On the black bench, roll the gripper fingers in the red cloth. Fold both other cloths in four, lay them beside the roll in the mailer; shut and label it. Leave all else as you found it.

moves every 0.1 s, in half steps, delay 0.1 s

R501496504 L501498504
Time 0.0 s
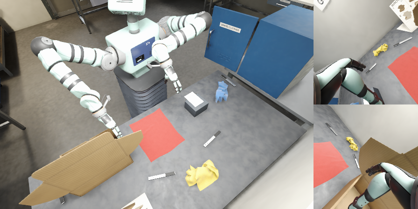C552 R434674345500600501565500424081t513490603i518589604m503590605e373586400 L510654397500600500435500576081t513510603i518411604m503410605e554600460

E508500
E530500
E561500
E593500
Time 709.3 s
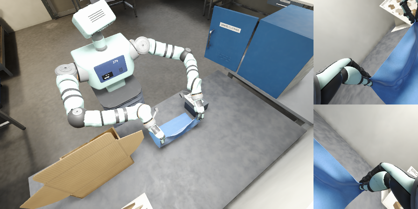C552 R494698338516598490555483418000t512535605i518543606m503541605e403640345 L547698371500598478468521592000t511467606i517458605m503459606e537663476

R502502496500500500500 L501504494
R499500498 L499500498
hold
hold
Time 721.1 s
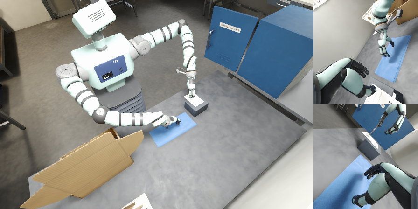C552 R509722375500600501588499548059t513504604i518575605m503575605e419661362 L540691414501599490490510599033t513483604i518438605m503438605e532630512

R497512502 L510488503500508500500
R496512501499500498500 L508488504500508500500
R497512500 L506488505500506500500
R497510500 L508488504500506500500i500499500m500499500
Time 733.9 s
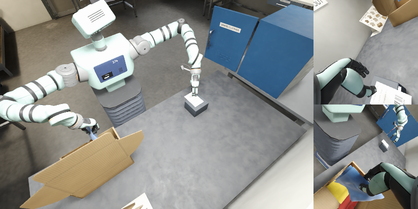C552 R407662336474595482579532553001t513534603i517548605m504548605e333616347 L544688415500600492498508600035t513484604i518437605m503437605e532629512

R461516475496500505500
R466516478496500505500
R468518482
R468520482498500504500
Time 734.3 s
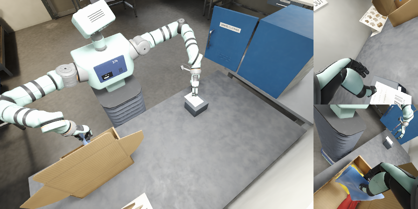C552 R399666330471593480577536553001t513534603i517548605m504548605e328617349 L544688415500600492498508600035t513484604i518437605m503437605e532629512

R468524482
R468524482497500502500
R468522482497500502500
R469522483497500502500
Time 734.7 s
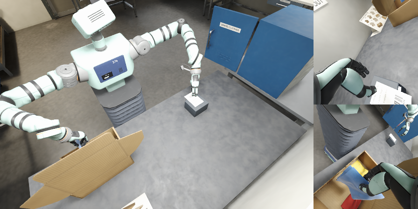C552 R392672325469592478576538552001t513534603i517548605m504548605e324619351 L544688415500600492498508600035t513484604i518437605m503437605e532629512

R471524485498500504500
R472526486498500504500
R477526487
R483524491
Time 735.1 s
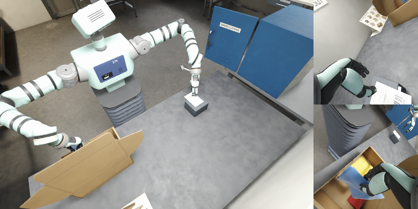C552 R386678321467591477575540552001t513534603i517548605m504548605e322620352 L544688415500600492498508600035t513484604i518437605m503437605e532629512

R485524494498500501500
R488524497
R490524497498500501500
R490526497
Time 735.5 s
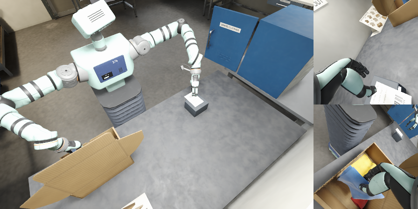C552 R383684320466591477575541551001t513534603i517548605m504548605e321622352 L544688415500600492498508600035t513484604i518437605m503437605e532629512

R489526496
R490524497498500501500e502500499
R492516499
R496508501
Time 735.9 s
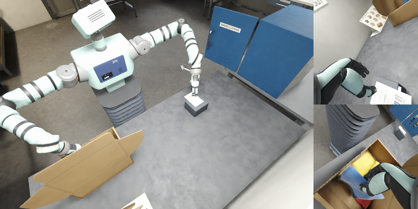C552 R381690318465591476575542551001t513534603i517548605m504548605e321623352 L544688415500600492498508600035t513484604i518437605m503437605e532629512

hold
R498498501
hold
hold
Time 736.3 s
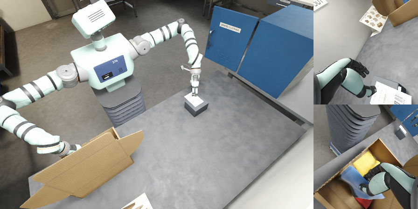C552 R381691318465591476575542551001t513534603i517548605m504548605e321623352 L544688415500600492498508600035t513484604i518437605m503437605e532629512

hold
hold
R500498503
hold
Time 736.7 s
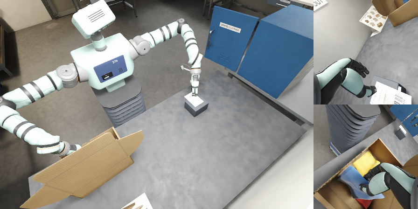C552 R381691318465591476575542551001t513534603i517548605m504548605e321623352 L544688415500600492498508600035t513484604i518437605m503437605e532629512

hold
hold
hold
hold
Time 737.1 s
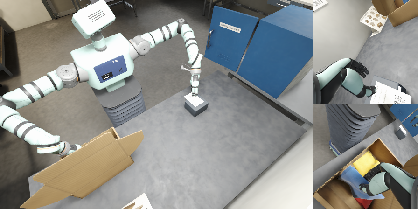C552 R381691318465591476575542551001t513534603i517548605m504548605e321623352 L544688415500600492498508600035t513484604i518437605m503437605e532629512

hold
hold
hold
hold
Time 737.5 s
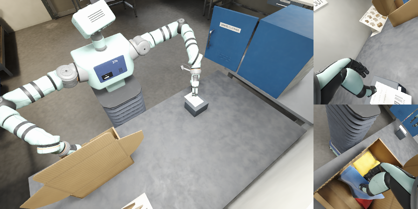C552 R381691318465591476575542551001t513534603i517548605m504548605e321623352 L544688415500600492498508600035t513484604i518437605m503437605e532629512

hold
R497498500
R493498498
R485500494
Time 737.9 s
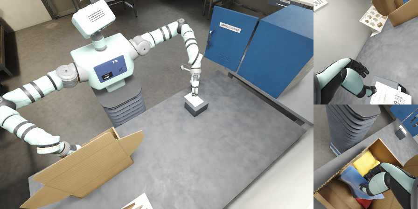C552 R381691318465591476575542551001t513534603i517548605m504548605e321623352 L544688415500600492498508600035t513484604i518437605m503437605e532629512

R480500490498500501500
R477500487
R475500487498500504500
R476502488
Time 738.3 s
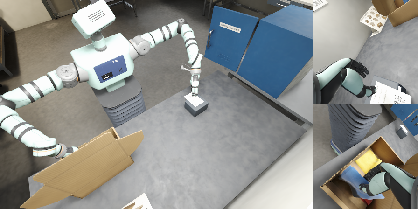C552 R376691315464590475574544551001t513534603i517548605m504548605e320623353 L544688415500600492498508600035t513484604i518437605m503437605e532629512

R477502487
R480504490498500501500
R484506492497500502500
R491510494
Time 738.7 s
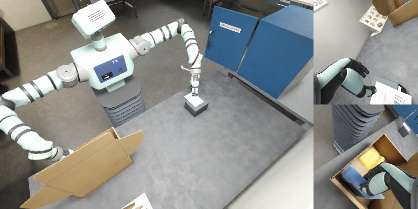C552 R372693312463589474574545550001t513534603i517548605m504548605e319623354 L544688415500600492498508600035t513484604i518437605m503437605e532629512

R497512500498500501500
R500512503
R502510506498500501500
R506506508
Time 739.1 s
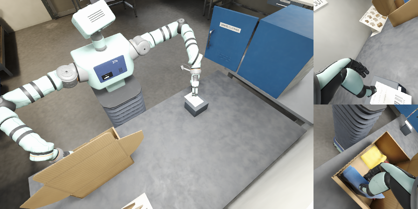C552 R372696312462589474573547550001t513534603i517548605m504548605e320624353 L544688415500600492498508600035t513484604i518437605m503437605e532629512

R512502509
R513500510
R514500512
R514500512
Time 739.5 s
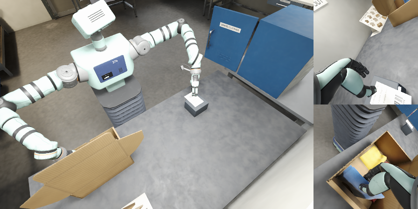C552 R375697314462588473573547550001t513534603i517548605m504548605e320625352 L544688415500600492498508600035t513484604i518437605m503437605e532629512

R514498512
R514498512
R513500513
R514502512
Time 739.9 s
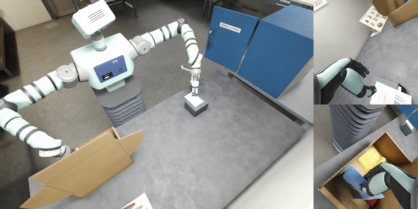C552 R378698317462588473573547550001t513534603i517548605m504548605e321626352 L544688415500600492498508600035t513484604i518437605m503437605e532629512

R514504512
R515506513
R515508513
R515508513
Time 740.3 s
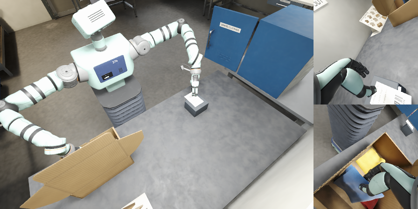C552 R382699319461588473573547550001t513534603i517548605m504548605e323627350 L544688415500600492498508600035t513484604i518437605m503437605e532629512

R515508513
R515508513
R515506513
R514506512
